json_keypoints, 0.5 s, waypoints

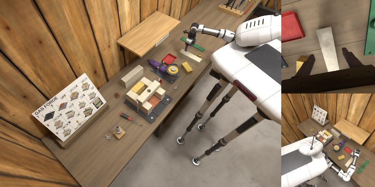R 688 -137 122, 0 0 -100, 35 -94 0, 80. Base. Camera -152 871 1252, 47 -26 -85, -50 -86 -1
{"arm": {"points": [688.0, -137.0, 242.3, 670.8, -90.1, 122.4, 705.3, -183.7, 122.3]}, "base": [0.0, 0.0, 0.000]}

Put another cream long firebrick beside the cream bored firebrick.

{"arm": {"points": [645.3, -150.2, 175.2, 628.5, -103.1, 55.2, 662.2, -197.0, 55.1]}, "base": [0.0, -0.2, 0.000]}
